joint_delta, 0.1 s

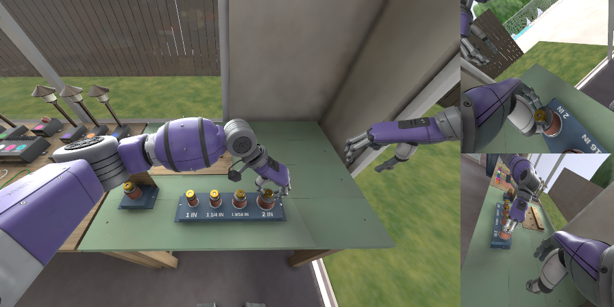R joints 85 93 -62 111 116 -60 -44, 399 -347 218, 0 0 -100, 57 82 0, 50, tips 14 15 124, 23 79 125, 7 79 125, -10 40 66. L joints 89 18 -84 100 81 -58 -23, 379 -120 97, 0 0 -100, 17 99 0, 29, tips 16 -25 124, 24 -69 125, 6 -68 125, -10 -40 63. Torso joints 461. Base. Head 0 48. Camera 152 0 526, 67 0 -74, 0 -100 0

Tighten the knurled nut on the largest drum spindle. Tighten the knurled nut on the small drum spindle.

R500500500500500500500499t500500500i500500500m500500500r500500500 L509503507515497493525501t499500500i500500500m500499500r500500502 B500500500
